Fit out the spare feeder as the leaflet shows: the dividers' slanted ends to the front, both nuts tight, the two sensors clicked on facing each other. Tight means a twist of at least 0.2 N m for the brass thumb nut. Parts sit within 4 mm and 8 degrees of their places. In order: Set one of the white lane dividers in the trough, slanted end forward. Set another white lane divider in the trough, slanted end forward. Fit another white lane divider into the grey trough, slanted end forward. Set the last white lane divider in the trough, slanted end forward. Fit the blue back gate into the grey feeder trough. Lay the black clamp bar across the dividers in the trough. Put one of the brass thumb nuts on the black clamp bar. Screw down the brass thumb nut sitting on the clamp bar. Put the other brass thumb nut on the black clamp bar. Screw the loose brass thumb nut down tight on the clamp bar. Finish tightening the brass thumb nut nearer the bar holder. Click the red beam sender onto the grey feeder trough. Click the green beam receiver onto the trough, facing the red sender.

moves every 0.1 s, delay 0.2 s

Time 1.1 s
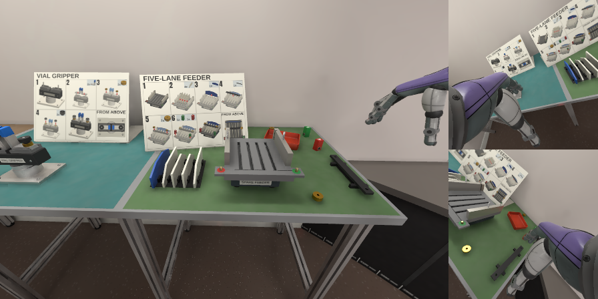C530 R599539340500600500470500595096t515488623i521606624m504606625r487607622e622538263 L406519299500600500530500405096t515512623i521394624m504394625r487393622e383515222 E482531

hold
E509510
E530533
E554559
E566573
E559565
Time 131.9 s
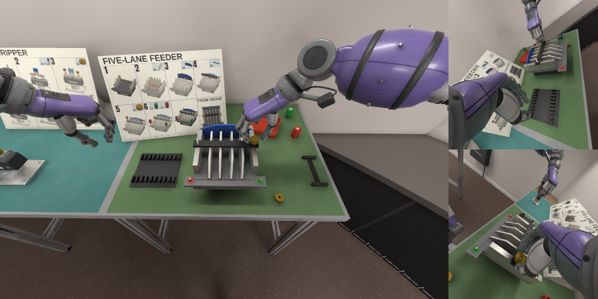C549 R522586335500600500401500486028t514525624i524568625m506568625r490540566e595529289 L424576323500600500424500436016t515468624i524438625m506438625r490459565e376528241 E500550

R499504501501448499500t501503501i499495500m500496501
R499503501501457498500t501504501
R500502500500472498500t500504500i500494500m500495500
R501501500501488498500t500501500i500494500m500494500
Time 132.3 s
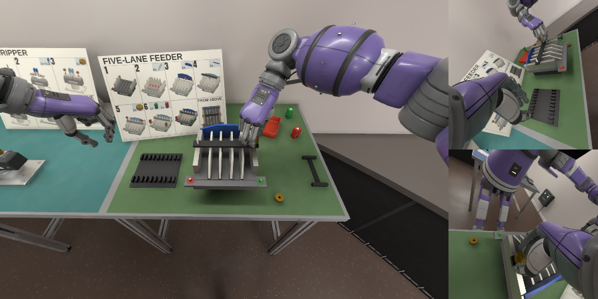C549 R522588335498600500444499417027t515525624i524568626m507568625r490540566e576533299 L424577323500600500424500436016t515468624i524438625m506438625r490459565e376528241 E500550

R500500501501508498500i500499500m500494500e506496497
R500500501501532499500t500502500i500498500m500499500
R501501501500549499500t501509498i499496498m499497498e544499483
R502501501500556500500t502515496i499492498m499496497r500500497
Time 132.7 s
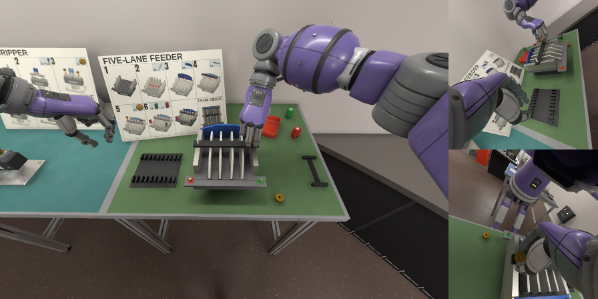C549 R522588335500600500460500409021t515527625i524563626m507562626r490540566e570533301 L424577323500600500423500436016t515468624i524438625m506438625r490459565e376528241 E500550

R501499501501556500500t502519494i498490497m499492496e549494474
R500499500500556500500r500500497
R500499500500553501500i498489496m500491496r500500497e535486475
R500499500501547501500t503517495e525478480
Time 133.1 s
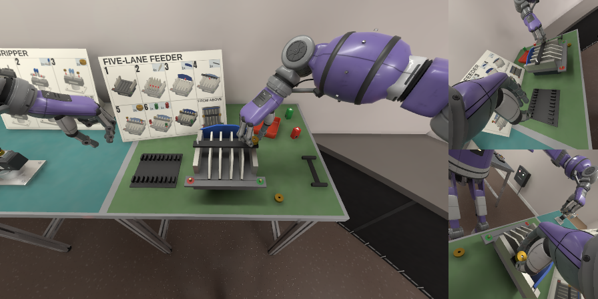C549 R522589335501600500407501463018t514529624i524563626m506562625r490540563e590532293 L424577323500600500423500436016t515468624i524438625m506438625r490459565e376528241 E500550

R500499500501541501500r500500497
R500499500501538501500
R500499499500537501500i498490497r500501497
R500499499500535500500e504495496
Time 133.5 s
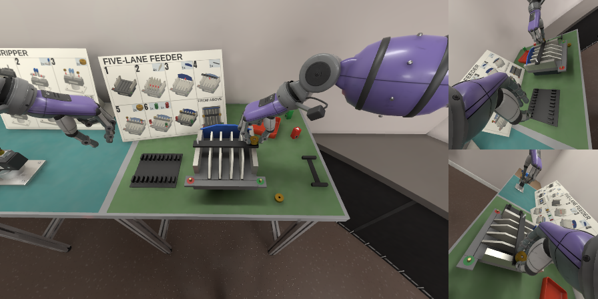C549 R522589335501600500405501532017t514529624i524562625m506562625r490540560e601525284 L424577323500600500423500436016t515468624i524438625m506438625r490459565e376528241 E500550

R500500499500536500500
R500500499501539500500t504517495r500501498
R499499500501543500500
R499499500501548500500e478502519
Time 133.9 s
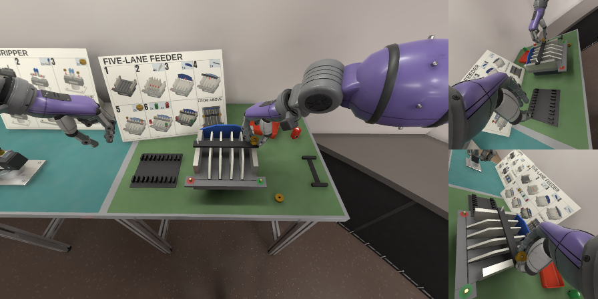C549 R522589335500600499436501576017t514529624i524562626m506562625r490541558e602522283 L424577323500600500423500436016t515468624i524438625m506438625r490459565e376528241 E500550

R499500500500552500500
R499499500500555499500e459502528
R499499500500555499500
R499500500500555499500e452505524
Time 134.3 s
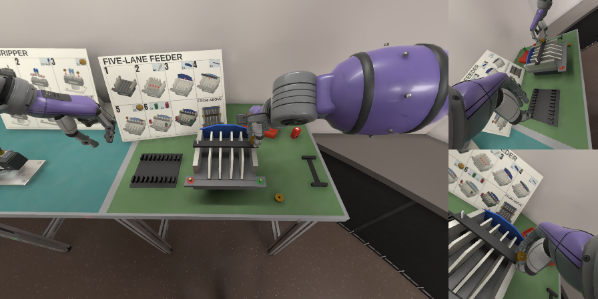C549 R522589335499600500502500600018t514529624i524562625m506562625r490542556e594524290 L424577323500600500424500436016t515468624i524438625m506438625r490459565e376528241 E500550

R499500500500556499500e449495521
R498499500500556498500e448480516
R499499500499556498500e450472510
R499499500500539499500e465481505
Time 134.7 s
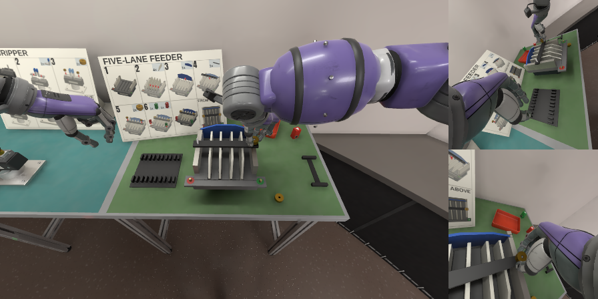C549 R522589335499600500574501567017t514529624i524561625m506561625r490542556e575524300 L424577323500600500423500436016t515468624i524438625m506438625r490459565e376528241 E500550

R499499500500518499500
Rt505518495r500501500
hold
hold
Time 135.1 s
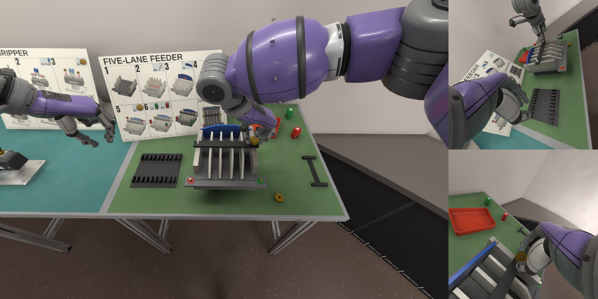C549 R522589335500600500599500516018t514529624i524562626m506562625r490542556e561517303 L424577323500600500423500436016t515468624i524438625m506438625r490459565e376528241 E500550

R499499501
Rt503512497i499493498m500494498
R499499501500499501500t501503500i500498500m500499500e500494499
R499499501500496501500t500499500i500501500m500501500e500489498
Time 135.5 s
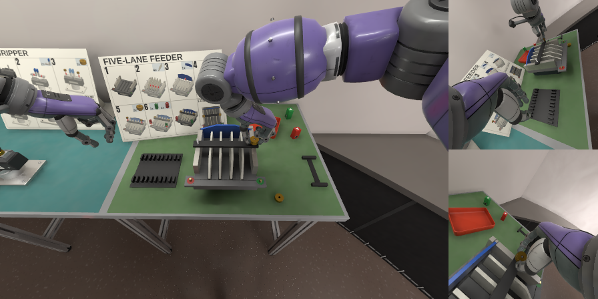C549 R522589335501600500599499516017t515529624i524562626m506562625r490543556e560517303 L424577323500600500423500436016t515468624i524438625m506438625r490459565e376528241 E500550

R499499500500489500500t500499500i500501500m500501500e500485497
R499498501500479500500t500498499i500502499m500502499
R500497501500463500500t500497499i500502499m500502499
R501496500500450500500t500496500i499505500m500504499r500499502
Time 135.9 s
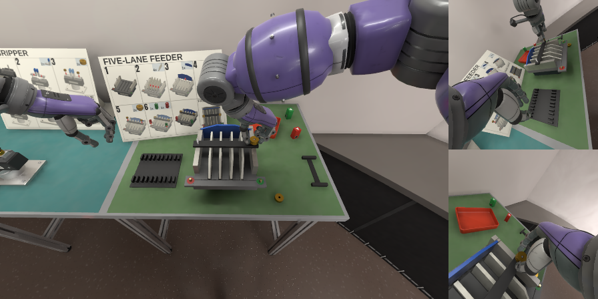C549 R522589335500600500596500528021t514528625i524564626m506564626r490543556e560513302 L424577323500600500424500436016t515468624i524438625m506438625r490459565e376528241 E500550

R501497499500444500500t500498500r500499505
R500499499500443500500r500499505
R500500500500445500500r500499506e546497479
R501500500500444501500t501500500r500499505
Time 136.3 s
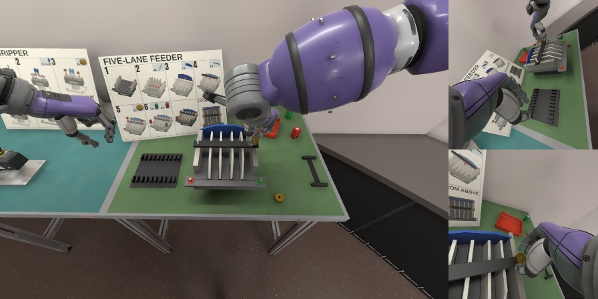C549 R522587335500600500551500586029t514524624i524569626m506568625r490542559e573509298 L424577323500600500423500436016t515468624i524438625m506438625r490459565e376528241 E500550

R500500499500444501500r500499504e542499474
R501500499500448501500i500499499
R501499501500458501500
R501500501499469501500r500500501
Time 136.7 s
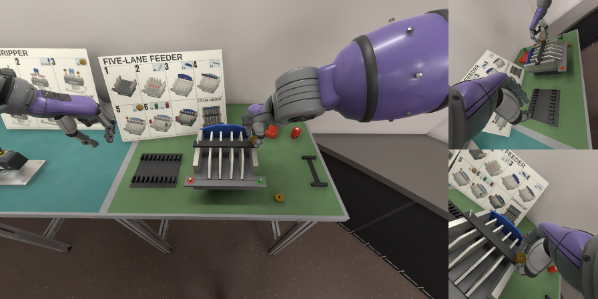C549 R522587335501600500470500595029t515525624i523569626m506569625r490541565e592508288 L424577323500600500423500436016t515468624i524438625m506438625r490459565e376529241 E500550

R500500501499473500500
R500500501500474500500
R500500501500474501500e508516499
R500500501500473501500e515535500
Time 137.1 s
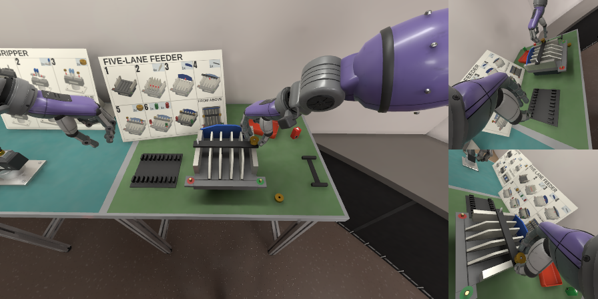C549 R522587335501600500429501571029t515525624i523568625m506569625r490541566e596506284 L424577323500600500424500436016t515468624i524438625m506438625r490459565e376528241 E500550

R501500500500472500500e513541500
R500499500501471500500e505538503
R500500500500463500500e495543509
R501502500500454500500
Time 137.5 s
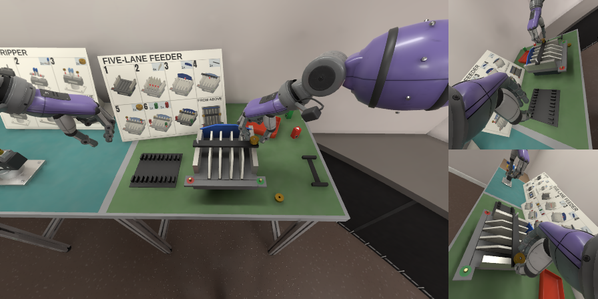C549 R522587335500600500407500536029t515525624i523568625m506569625r490541566e600517284 L424576323500600500424500436016t515468624i524438625m506438625r490459565e376529241 E500550

R501502500500448500500
R499500500500446500500
R498502500500443499500e451506529
R499504500500444499500i500501500e448499526
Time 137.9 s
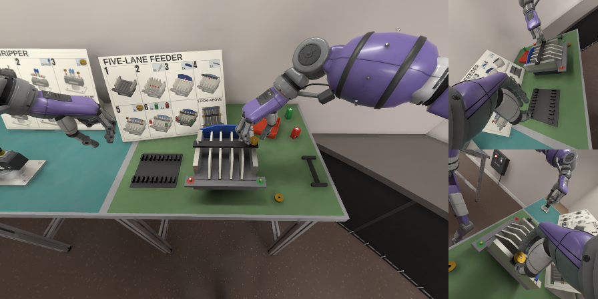C549 R522587335500600500405500467029t515525624i523568625m506569625r490541566e594531290 L424577323500600500424500436016t515468624i524438625m506438625r490459565e376528241 E500550

R500503500500452499500t500504500i500497500m500496500e453495520
R500502501501462499500
R500501501501478498500t500504500m500496500
R500501500501494498500t500501500i500497500m500496500
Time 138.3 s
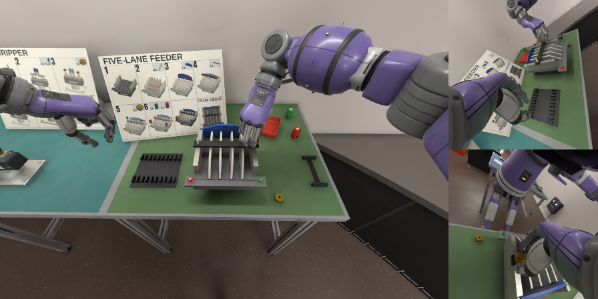C549 R522588335498600499454499411026t515526624i523567625m506567625r490541566e574533300 L424577323500600500424500436016t515468624i524438625m506438625r490459565e376529241 E500550

R500500501501518498500t500499500i500497500m500496500
R501500501500541499500i500497500m500496500e536499488
R501500500500552500500t500501500i500501500m500501500
R501500500500556500500t500508498i500498499m500498499r500500499e551495476
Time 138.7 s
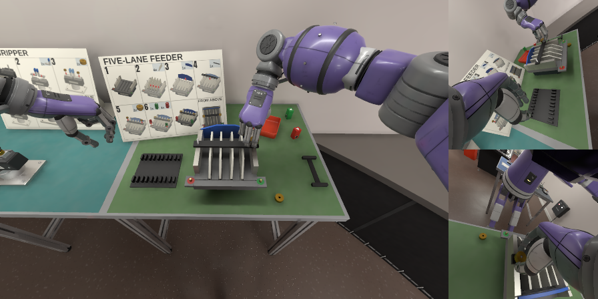C549 R522589335500600500448500415022t515527624i524564625m506563625r490541566e572533301 L424577323500600500423500436016t515468624i524438625m506438625r490459565e376528241 E500550

R501500501500555500500t501514497i499495499m500495498r500500497
R501500500501555500500t502517495i499492498m499492497
R500499500501550501500m499492497r500500497e531480476
R500499499501543501500t503516496i499491498m500491497r500500497
